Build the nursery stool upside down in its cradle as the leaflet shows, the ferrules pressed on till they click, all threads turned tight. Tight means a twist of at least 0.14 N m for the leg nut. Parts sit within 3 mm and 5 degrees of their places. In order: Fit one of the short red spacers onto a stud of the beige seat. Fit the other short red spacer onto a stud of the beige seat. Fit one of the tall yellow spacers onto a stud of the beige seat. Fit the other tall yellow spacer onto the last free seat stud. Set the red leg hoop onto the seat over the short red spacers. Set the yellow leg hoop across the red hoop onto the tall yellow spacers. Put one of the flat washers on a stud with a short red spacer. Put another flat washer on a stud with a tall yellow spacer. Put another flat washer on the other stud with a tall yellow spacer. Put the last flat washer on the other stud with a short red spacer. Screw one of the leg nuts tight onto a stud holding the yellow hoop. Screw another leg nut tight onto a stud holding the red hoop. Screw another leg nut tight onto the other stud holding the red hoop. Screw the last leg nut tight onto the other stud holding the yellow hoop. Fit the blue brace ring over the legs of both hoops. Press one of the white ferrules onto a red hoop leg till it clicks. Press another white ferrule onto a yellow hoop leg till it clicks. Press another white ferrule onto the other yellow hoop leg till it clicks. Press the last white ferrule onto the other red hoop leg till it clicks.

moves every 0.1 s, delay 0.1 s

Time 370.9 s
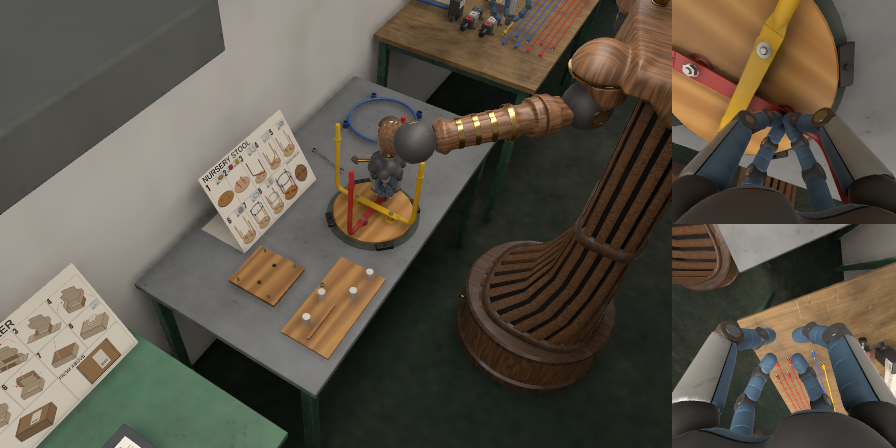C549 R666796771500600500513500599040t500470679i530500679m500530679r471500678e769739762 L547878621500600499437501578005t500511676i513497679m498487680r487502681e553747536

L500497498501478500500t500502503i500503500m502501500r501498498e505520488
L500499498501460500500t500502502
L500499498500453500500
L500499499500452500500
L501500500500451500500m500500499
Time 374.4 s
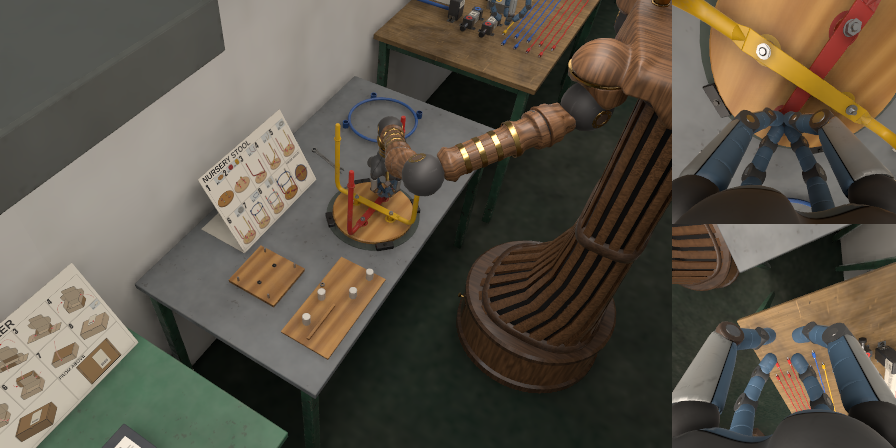C549 R666796771500600500513500599040t500470679i530500679m500530679r471500678e769739762 L547878621500600500420500440006t500513679i513500679m499487679r487500679e559765526

L500503498500519500500t500498501i497501499m502503499r502499500
Li496502499m503504498r505499497
hold
hold
L501503498500521500500t500500499i499500499m500501500r503501498
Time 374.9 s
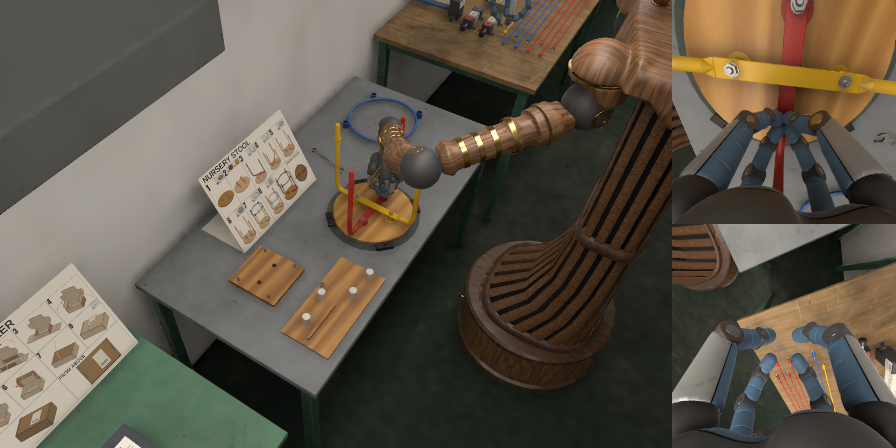C549 R666796771500600500513500599040t500470679i530500679m500530679r471500678e769739762 L546878621500600500404500471006t500512680i513500680m500487679r486499680e557762528

L501503498500542500500t500500497r504502497e494486510
L500504499500550499500t500499496i498500498m501502499r506502496
L500503499500550499500i497501498m502503499r508501495
L500502498501550500500t500497499i496501498m503504498r509500495e495485511
L500502498501550500500t500496501i495501498m504505498r509499496
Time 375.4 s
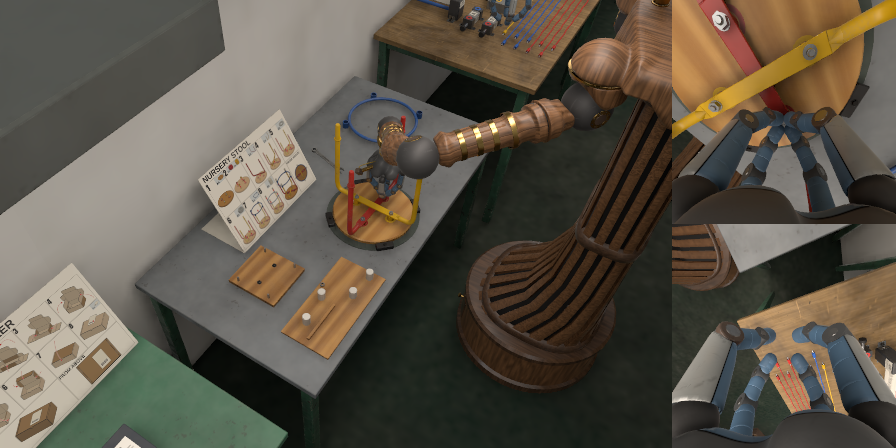C549 R666796771500600500513500599040t500470679i530500679m500530679r471500678e769739762 L547878621500600499408501539007t500513677i513500679m499487679r487501679e555755531

L499501498500541500500
L499498498500521500500t500500501i498501500m500501499r498499502
L500497498500497500500t500501501i498501500r494499504
L500498498500473500500i499500500r496499502e501505498
L501499498500458500500t500499500r499500500
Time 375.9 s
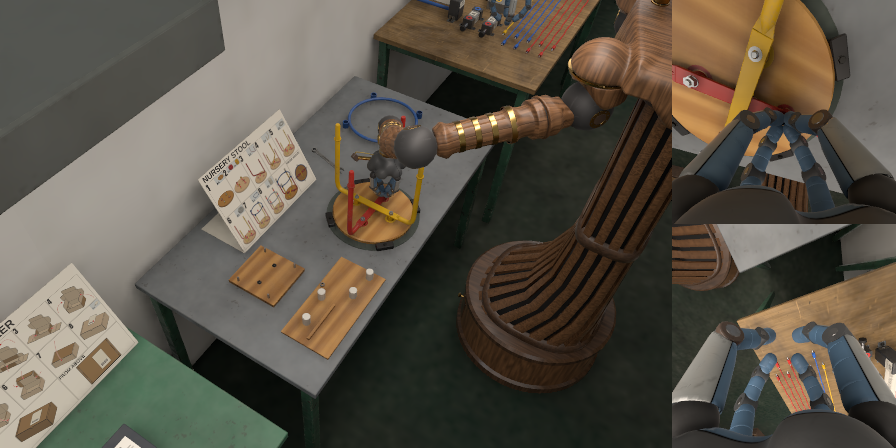C549 R665796771500600500513500599040t500470679i530500679m500530679r471500678e769739761 L546877621500600499438500579007t500513680i513500679m501487679r488500679e554750534

L501499499500453500500t500499499m500501500r502500499
L500499499500451500500r502501499e504515495
L500500499500451500500
L500500499500451501500r501500499
L501500499500451501500
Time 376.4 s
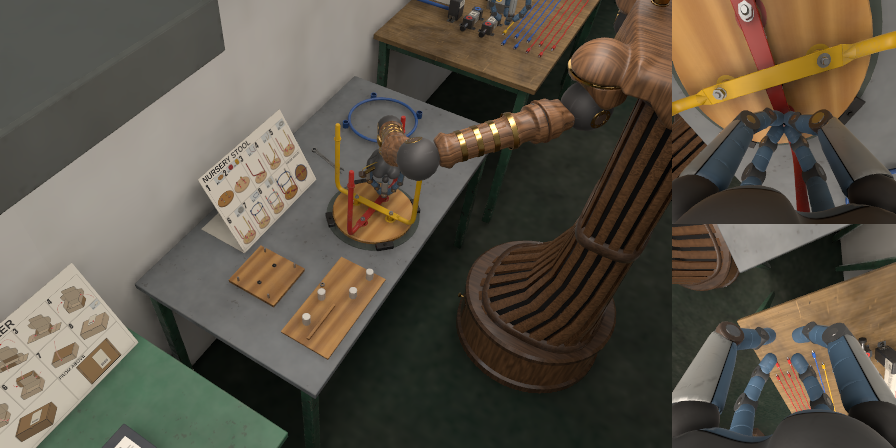C549 R665796771500600500513500599040t500470679i530500679m500530679r471500678e769739761 L546877621501600500400501502006t500513679i513500680m500487679r487500680e556757529

L501499499500451500500e506518495
L501500499500452500500
L500500499500452500500e507519496
L500500500500451500500
L501500499500451500500e508520496
